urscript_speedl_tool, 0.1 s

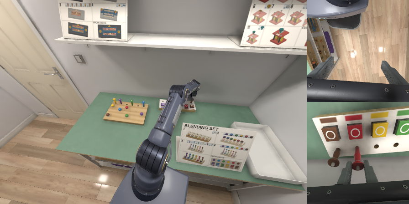R 331 693 736, 3 94 34, -100 0 9, 26. L -365 496 -155, 0 100 0, -39 0 -92, 110. Base. Head -67 46. Camera 1606, 0 72 70, 100 0 0

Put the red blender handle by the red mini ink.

speedl(in_tool([0.006, -0.001, 0.019, 0.00, 0.00, 0.00]), a=5) # right
rq_move(217) # right
speedl(in_tool([0.000, 0.000, 0.000, 0.00, 0.00, 0.00]), a=5) # left
rq_move(0) # left
set_base([0.000, 0.000, 0.00])
set_head([0.00, 0.00])
